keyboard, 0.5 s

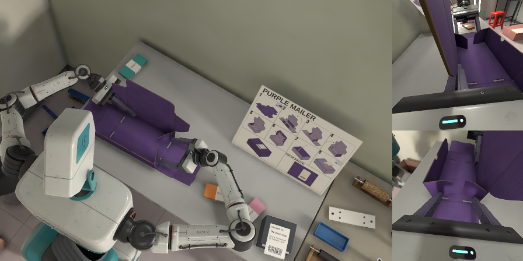R 43 1659 665, -67 65 37, 48 -1 88, 97. L -100 1648 825, 78 45 -43, -48 0 -88, 2. Base. Camera 1686, 9 91 42, 100 -9 0

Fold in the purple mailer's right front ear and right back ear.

R> a44 w22 x1 L> x2
